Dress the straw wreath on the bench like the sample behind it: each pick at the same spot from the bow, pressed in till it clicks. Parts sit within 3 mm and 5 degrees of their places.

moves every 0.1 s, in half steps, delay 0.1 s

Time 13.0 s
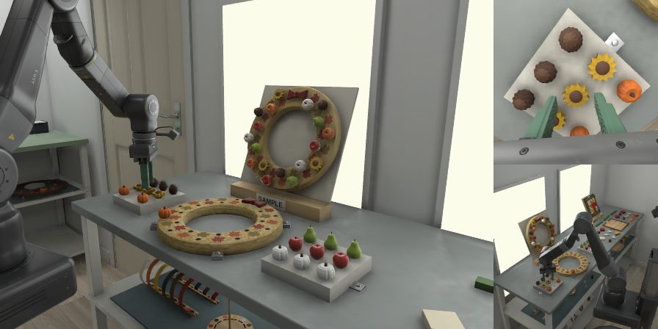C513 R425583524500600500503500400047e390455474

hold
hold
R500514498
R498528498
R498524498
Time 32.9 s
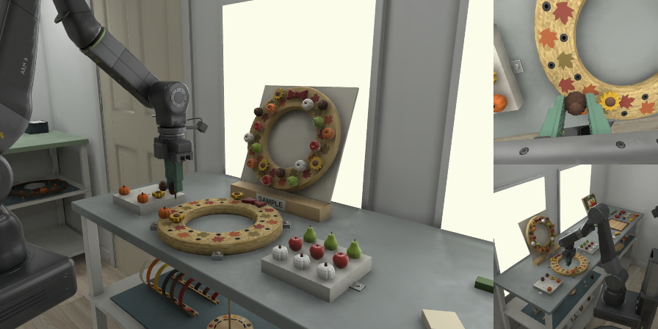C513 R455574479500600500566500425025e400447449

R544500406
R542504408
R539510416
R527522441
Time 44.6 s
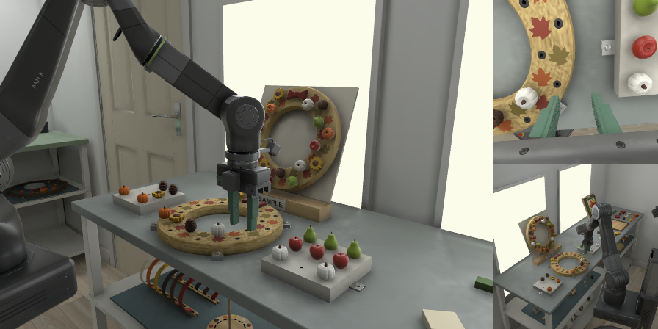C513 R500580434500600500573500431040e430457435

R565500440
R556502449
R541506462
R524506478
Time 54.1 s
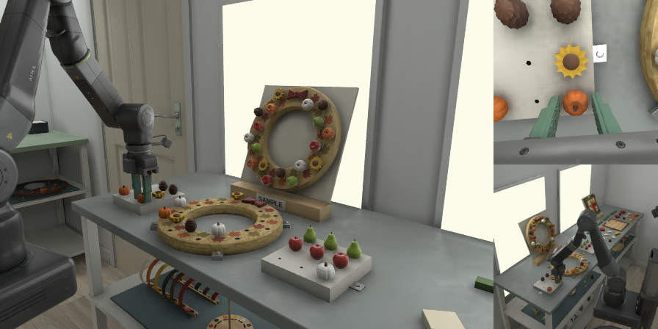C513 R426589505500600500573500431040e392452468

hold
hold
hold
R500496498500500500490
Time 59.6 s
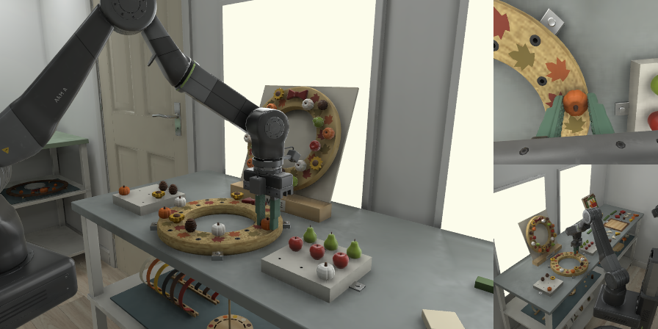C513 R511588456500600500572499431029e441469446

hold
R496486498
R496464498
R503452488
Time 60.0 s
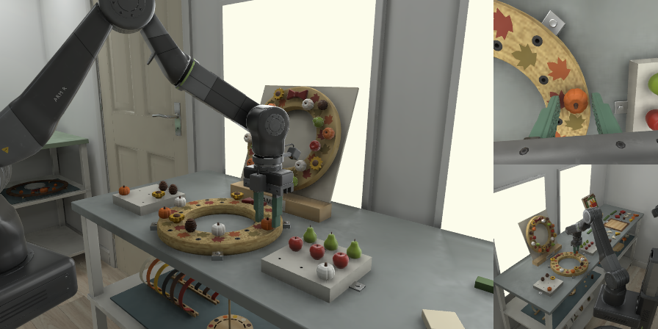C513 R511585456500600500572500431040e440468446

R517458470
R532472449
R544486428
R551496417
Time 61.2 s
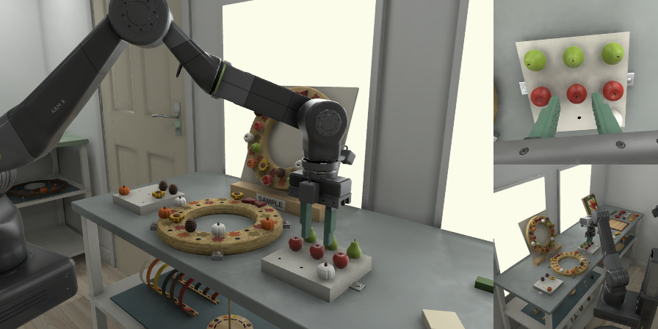C513 R534581421500600500573500431040e453477428

hold
R498512502
R500526502
R500530500
R498526500
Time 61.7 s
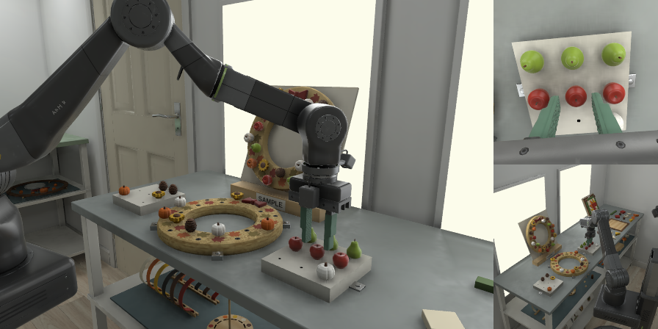C513 R534584421500600500572500431040e454478428

R496518500
R498512500
hold
hold
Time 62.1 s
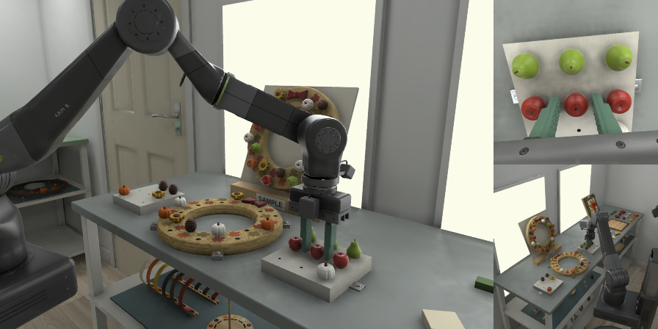C513 R534589421500600500572500431040e456480429

R496496498500500500477
hold
R498498500
hold
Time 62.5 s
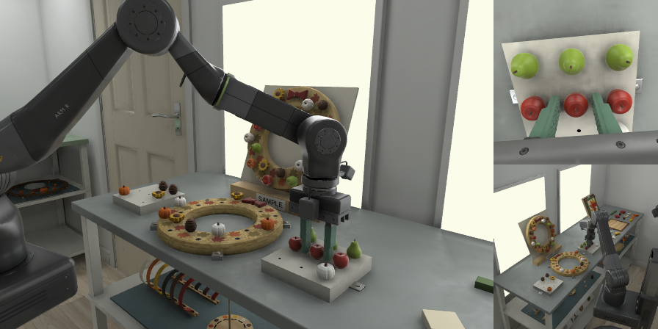C513 R534589421500600500572500431037e456480428

hold
hold
R498494500500500500490
R498474498
R496452500
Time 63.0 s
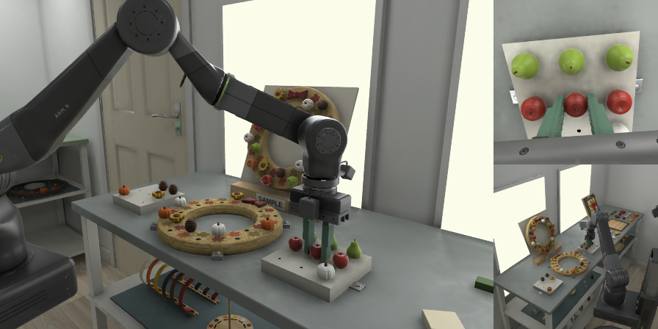C513 R534589421500600500572500431028e456480429

R487440509
R476440522
R455456540
R437474558
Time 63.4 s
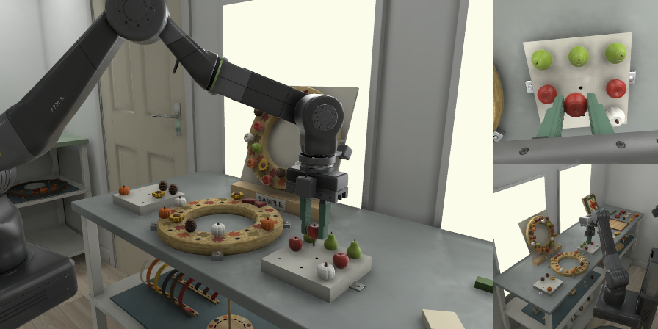C513 R532577423500600500572500431028e450474429

R428488567
R426496569
R428498569
R428498567
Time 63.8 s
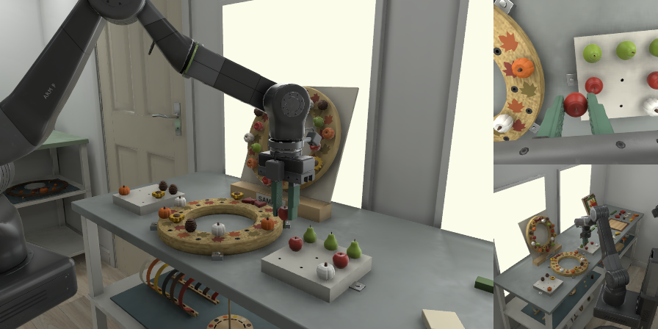C513 R517574437500600499573499431028e439465435

R429504565
R437512558
R457522540
R476526522
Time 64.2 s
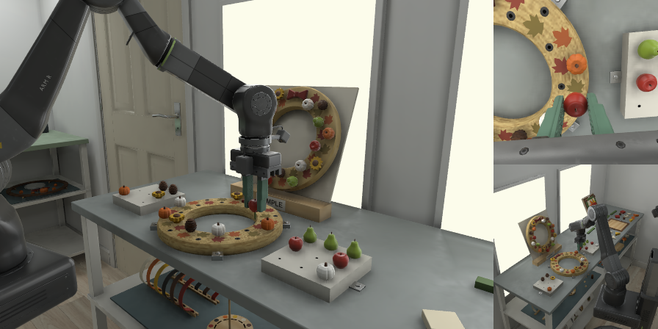C513 R503576451500600499572499431028e430459442

R489518507
hold
hold
hold
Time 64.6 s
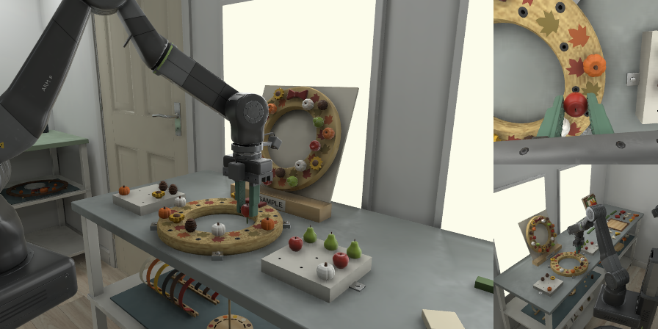C513 R500579454500600500572500431028e431460443

R496508500
R496520498
R496530498
R498532498
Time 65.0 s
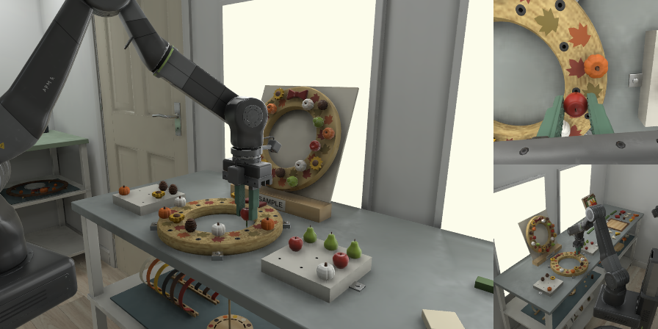C513 R499582454500600500572500431028e432461444

R498532500
R498528500
R496520498
R498512500
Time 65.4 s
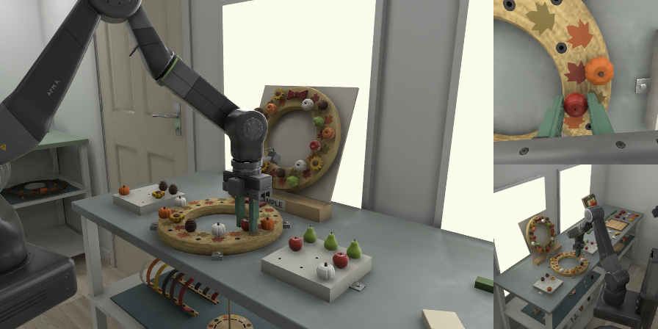C513 R499588454500600500572500431028e435464445

R498504500
R498494500
hold
R496492500
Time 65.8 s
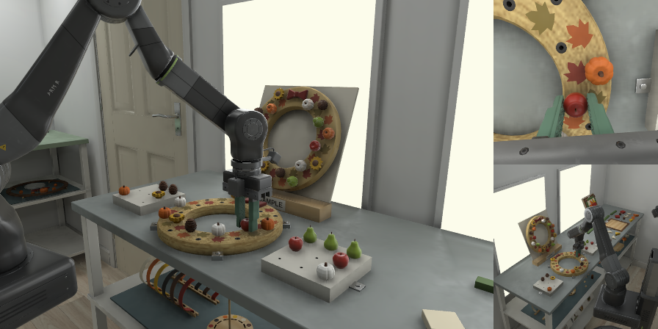C513 R499588454500600500572500431028e435464445

hold
hold
R498492500500500500512
hold
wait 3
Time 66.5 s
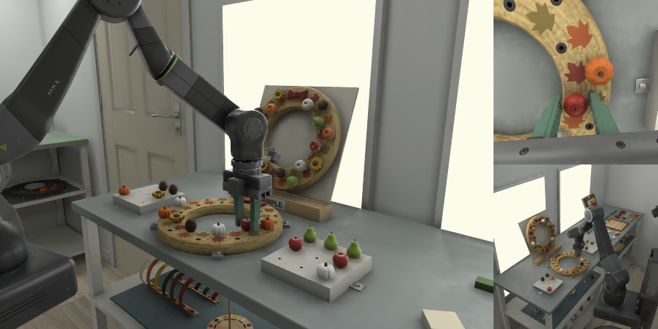C513 R500588454500600500572500431040e435463445

hold
R498488498
R496464498
R507452489
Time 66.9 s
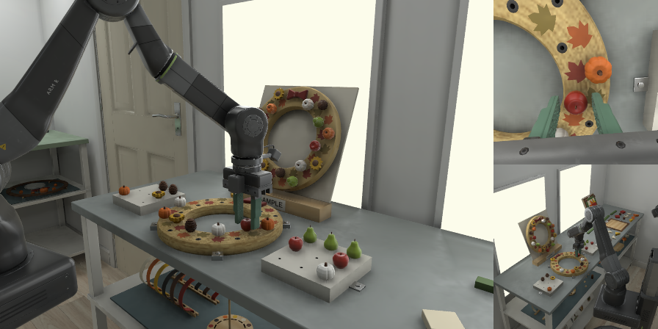C513 R499586454500600499572500431040e434463445

R526456472
R548472452
R566486434
R574496425
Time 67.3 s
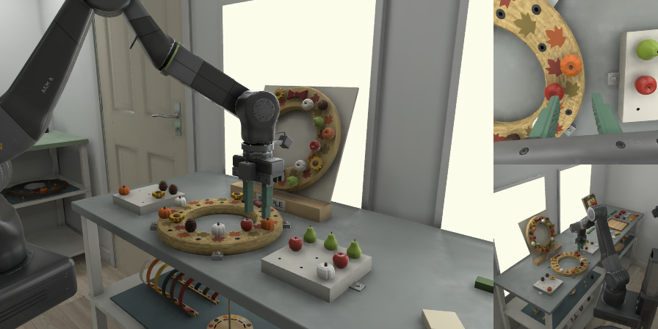C513 R507578446500600500572500431040e434461441

R574502425
R561508438
R542518458
R522518476
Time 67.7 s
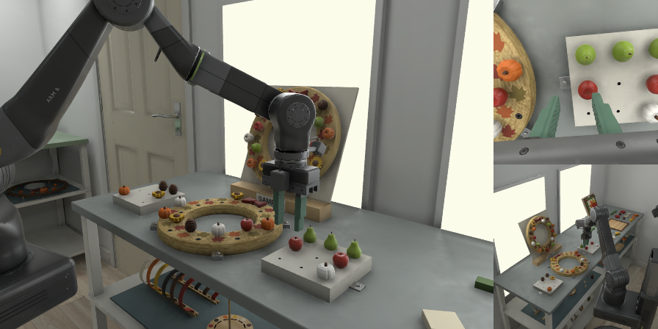C513 R522579432499600500572500431040e444468434

R507508489
hold
hold
hold
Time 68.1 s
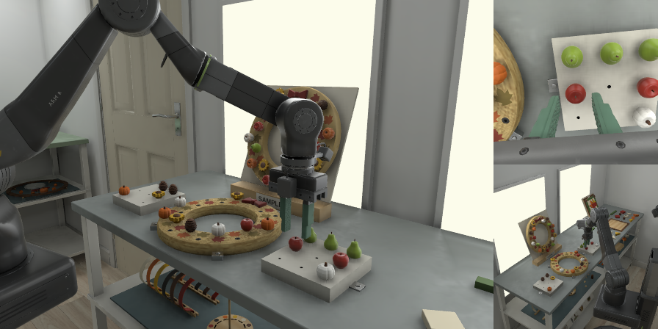C513 R524581430500600500572500431040e447471433

R498512500
R498524500
R498530500
R498526500
R498518500
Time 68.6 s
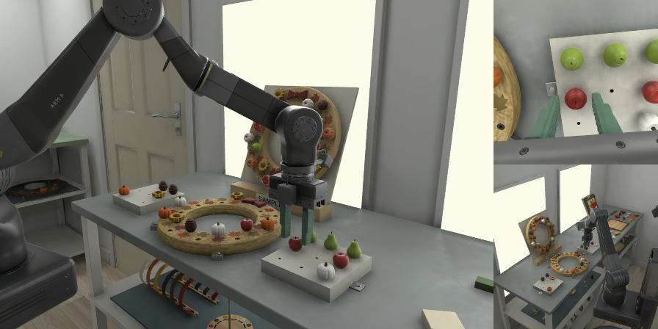C513 R524586430500600499572500431040e449473433

R498510500
hold
hold
R498498500500500500477
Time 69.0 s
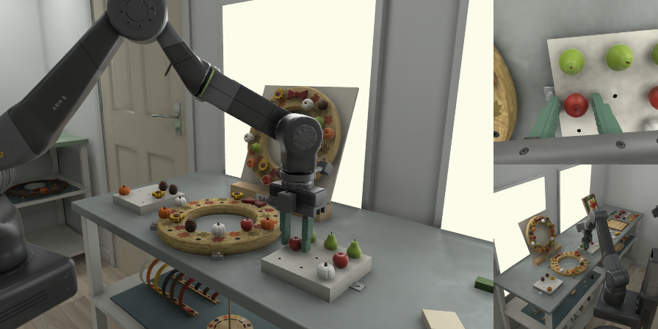C513 R525589430500600499572500431040e450474433

hold
hold
hold
hold
hold
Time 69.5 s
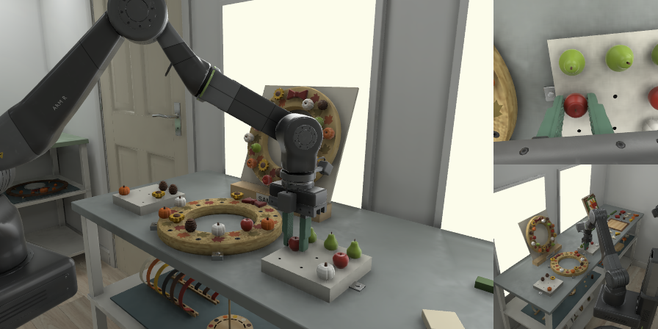C513 R525589430500600499572500431028e450475433

R496494498502500498490
R496474498
R496452500500500500500
R487438513
R474438528
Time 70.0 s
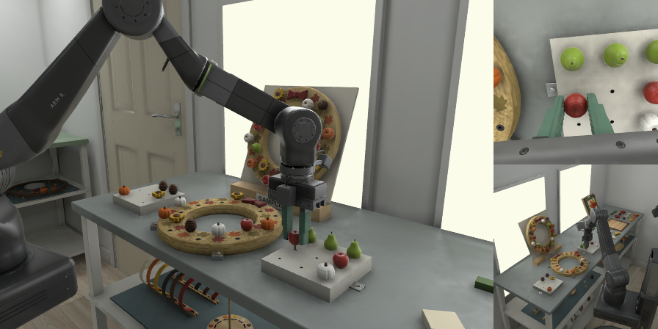C513 R524584430500600500572500431028e448472433

R452454550
R436476570
R429492581
R427498583
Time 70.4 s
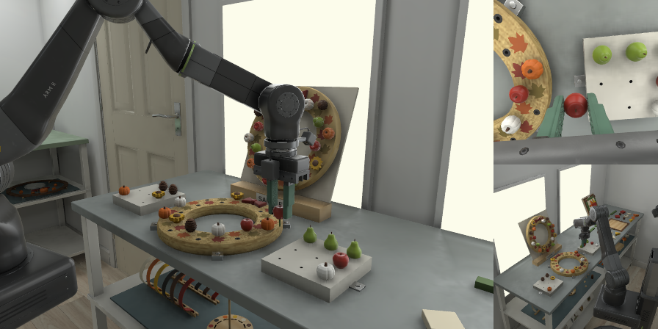C513 R515574440500600500573500431028e438464437

R427498581
R427498581
R427498581
R427498581
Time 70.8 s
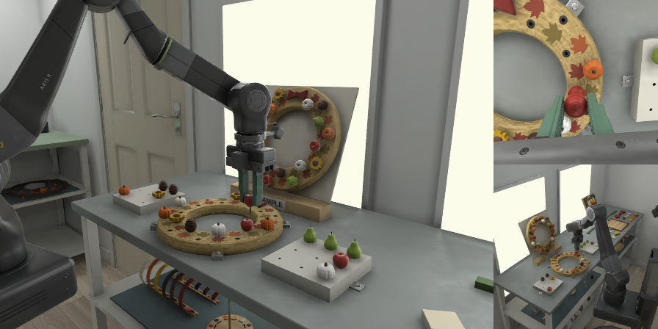C513 R500574459500600500572499431028e428458444

R427498581
R427498581
R427498581
R427500581
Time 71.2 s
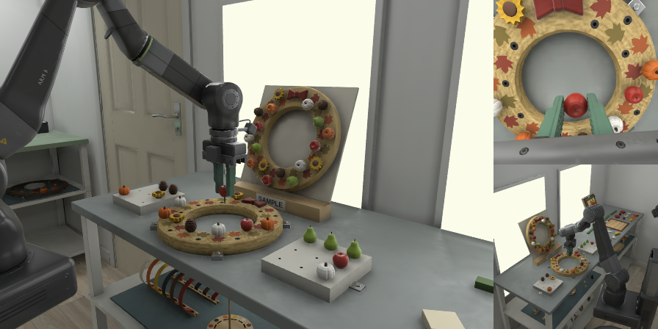C513 R484574477500600499572499431028e418455452

R431504578
R436508570
R454520550
R472528529
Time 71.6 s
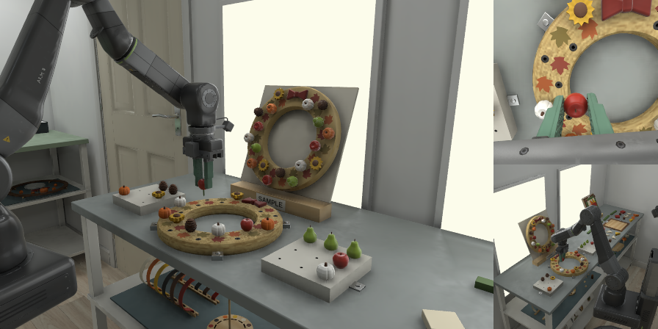C513 R469575494500600499572499431028e410454459

R489520511
hold
R498498498
hold
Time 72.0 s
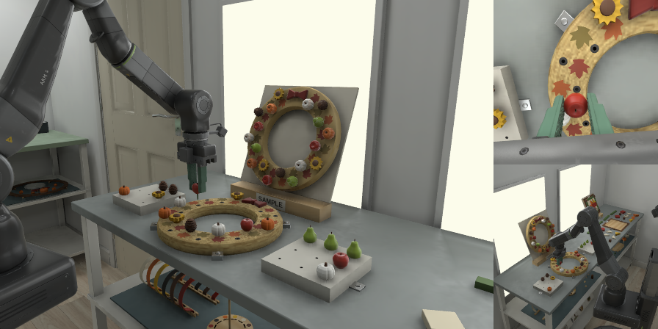C513 R466579498500600500572500431028e410456462

R498500498
R500510498
R502520498
R500528498
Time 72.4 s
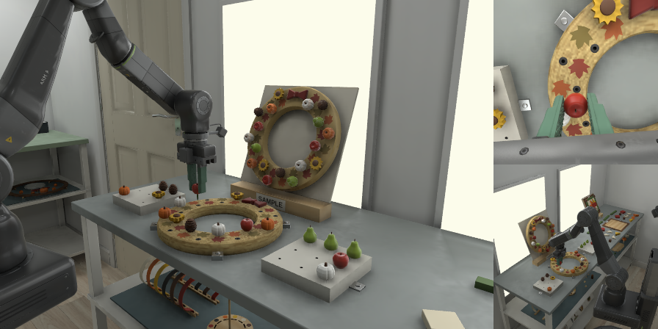C513 R466580498500600500573500431028e411456462

R498532498
R498532498
R500528498
R498520498
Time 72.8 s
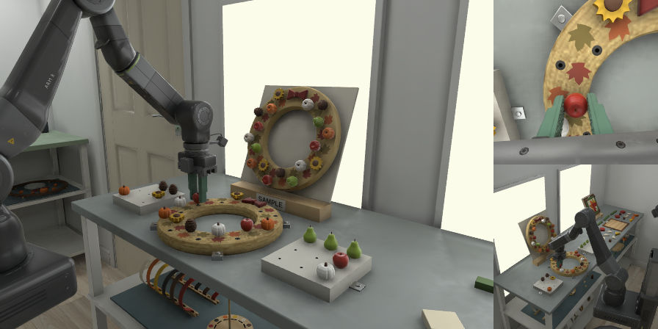C513 R466587498500600500573500431028e414459466

hold
R498504500
R498496498
R498494498
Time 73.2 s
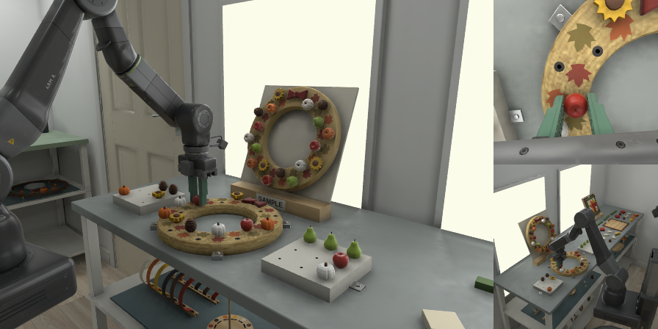C513 R466588498500600500572500431028e414459466

hold
hold
R498494500500500500512
hold
hold
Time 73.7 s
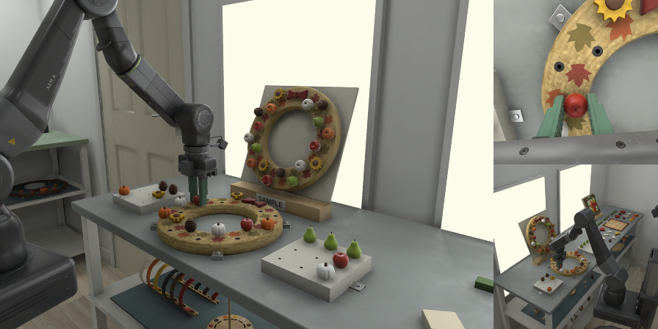C513 R466588498500600500572500431029e414459466

hold
R498486498
R498464498
R487458511
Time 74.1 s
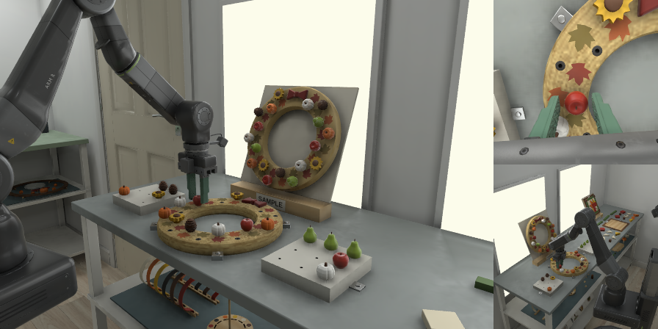C513 R466585498500600500573500431040e414459465

R471470533
R453484554
R438492570
R432498576
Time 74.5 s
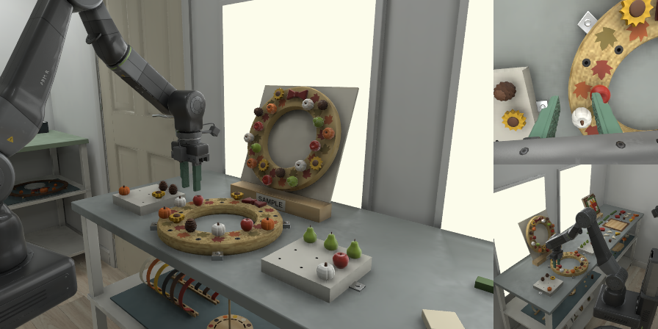C513 R459580506500600500572500431040e408456465

R432500576
R443500563
R458502546
R474504528
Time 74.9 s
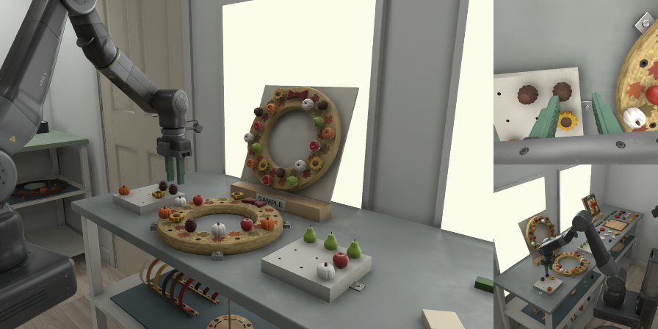C513 R446580522500600499572499431040e401457472

R489502511
hold
R500498498
hold
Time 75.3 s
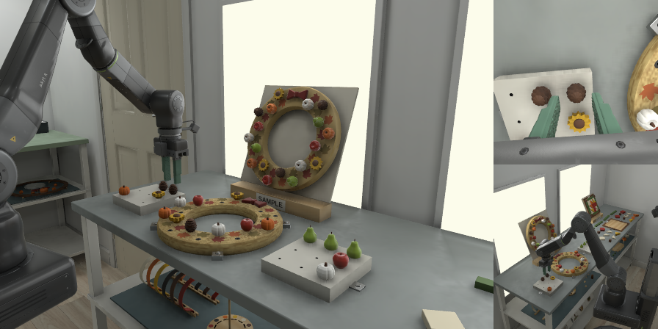C513 R443581525500600500572500431040e399458474

hold
hold
R500500496
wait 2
R500498498
hold
R500500498
R500512500
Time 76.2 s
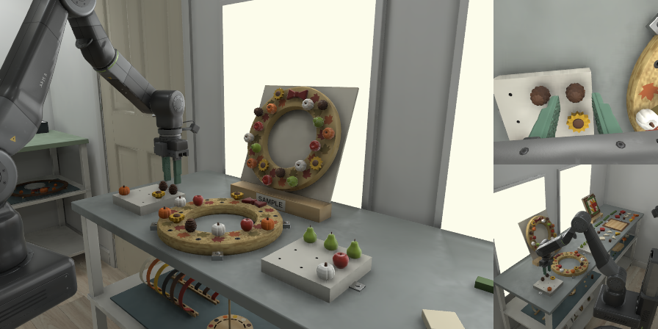C513 R444581524500600500573500431040e399458474

R500524498
R500530498
R498528498
R498520500
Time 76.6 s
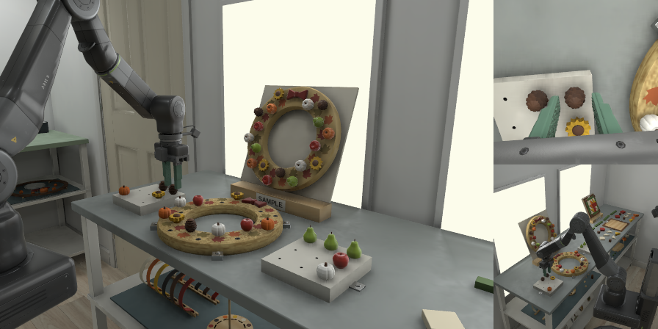C513 R444585524500600500573500431040e401460476

R500512498
R500504498
hold
R498498500500500500474
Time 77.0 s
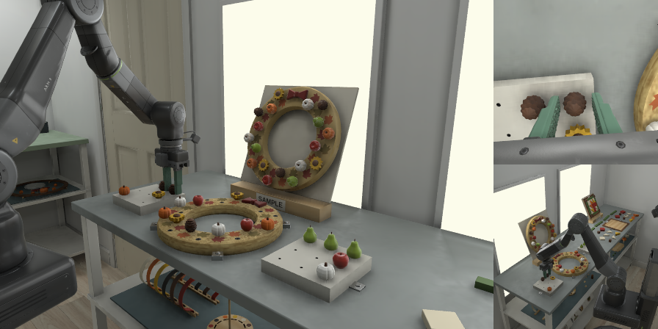C513 R444589524500600500573500431040e401461478

hold
R500498498
R500498498
hold
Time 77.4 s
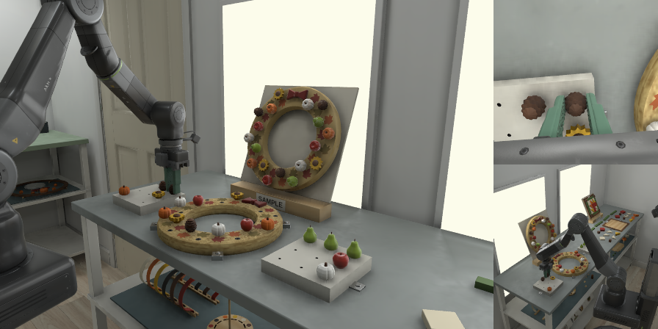C513 R444589524500600500573500431026e401461478

hold
R500494498500500500490
R500474498
R502454496
R519452486
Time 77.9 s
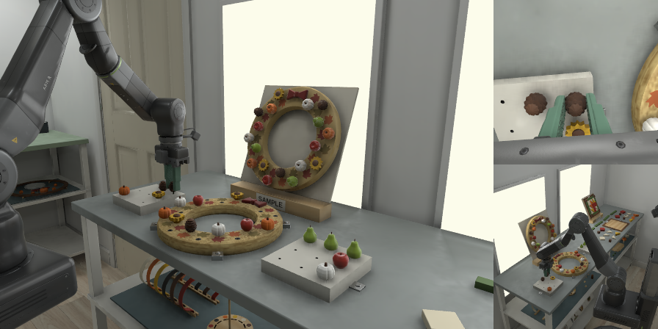C513 R444585524500600500573500431025e401460477

R544462474
R565480462
R578492453
R580498453
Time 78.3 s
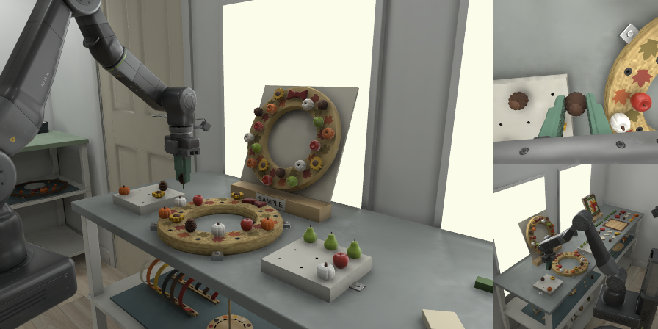C513 R455578518500600500573500431025e403458471

R574500455
R559502465
R540504474
R519502486
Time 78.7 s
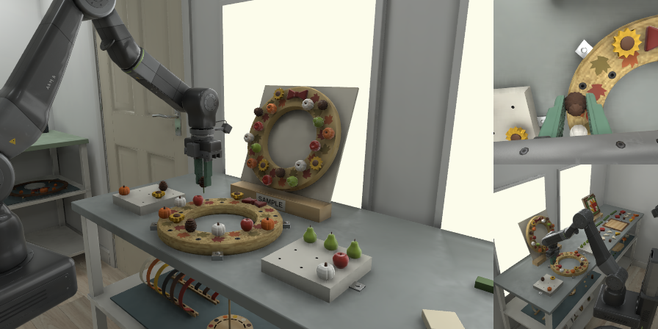C513 R470579509499600500573500431025e412460468

hold
hold
hold
hold
hold
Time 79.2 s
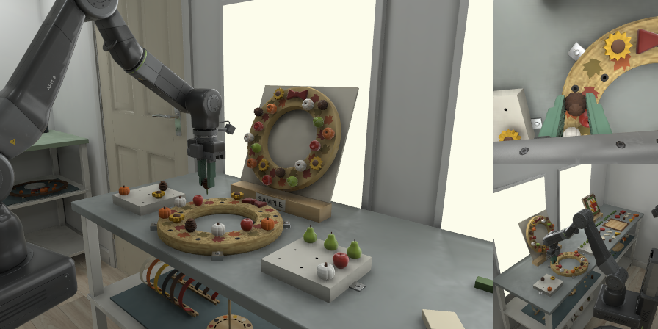C513 R471579508500600500573500431025e414460468

R498510500
R498522500
R498530500
R498530498
R498530498
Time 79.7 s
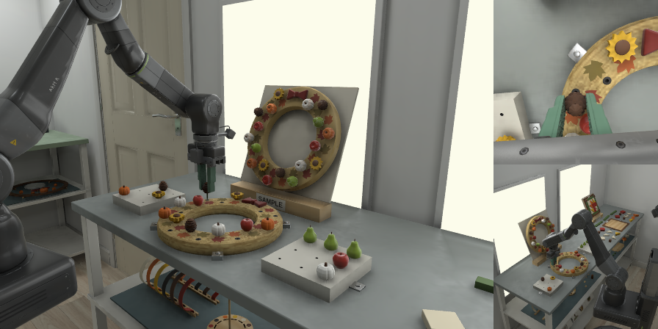C513 R471584509500600499573500431025e415462470

R498528498
R500520500
R500514500
R500504500
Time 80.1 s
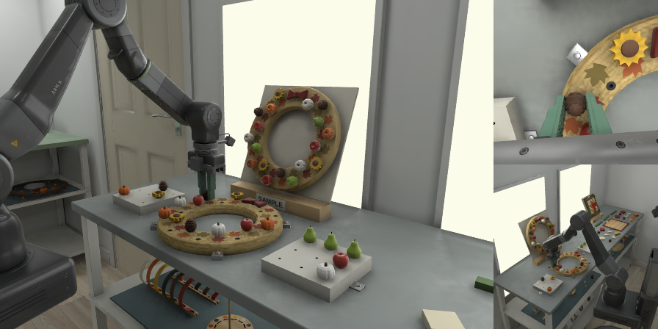C513 R471588509500600500573500431025e417464472

R498496500
R498494500
hold
hold
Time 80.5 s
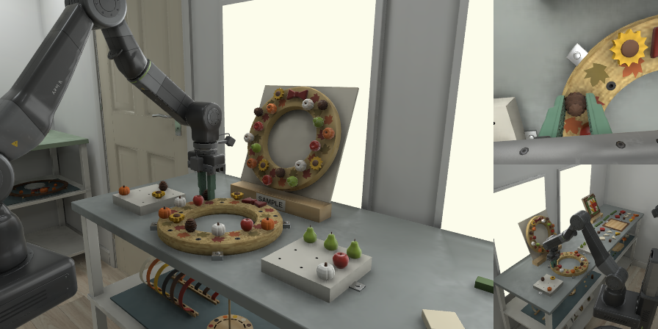C513 R471588509500600499572500431025e417464472

R500494500500500500515
hold
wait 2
R498498498
hold
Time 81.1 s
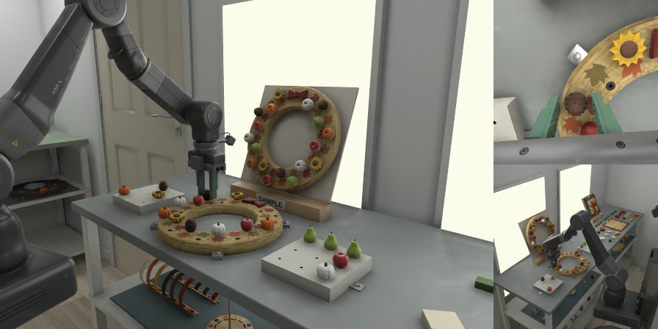C513 R471587509500600499572500431040e417464471

R498486498
R498464498
R487458507
R464470523
R439484540
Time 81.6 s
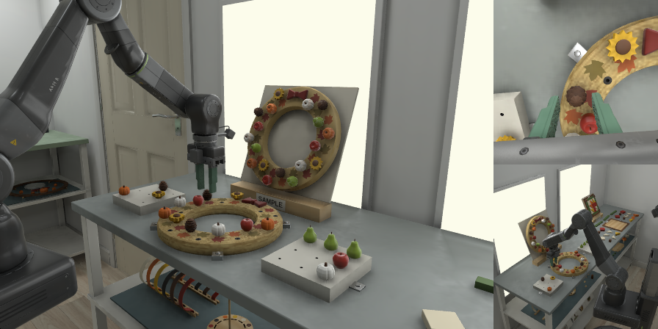C513 R470582509500600500572500431040e414461469

R422494549
R416498552
R414498554
R416498554502500500500
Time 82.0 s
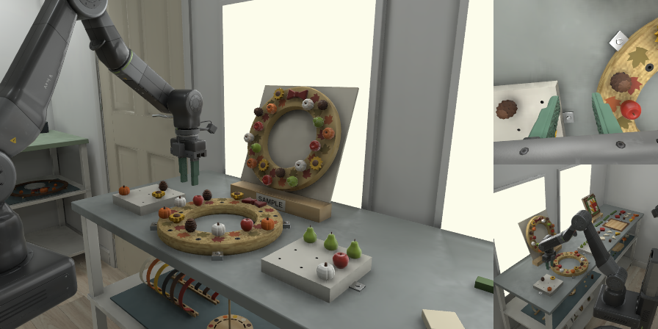C513 R455580519500600499572499431040e405459472

R420500551
R432502544
R449504533
R470504519
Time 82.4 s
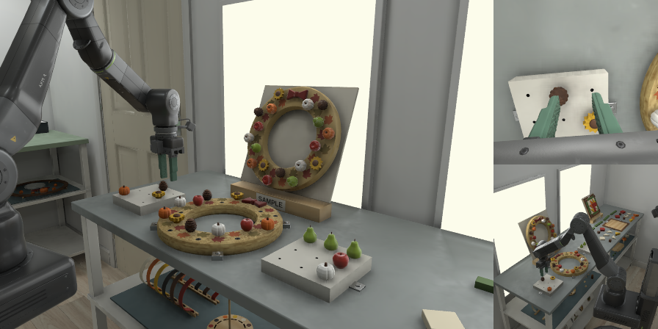C513 R438580531501600500572499431040e396459477

R486500505
hold
R500498498
hold
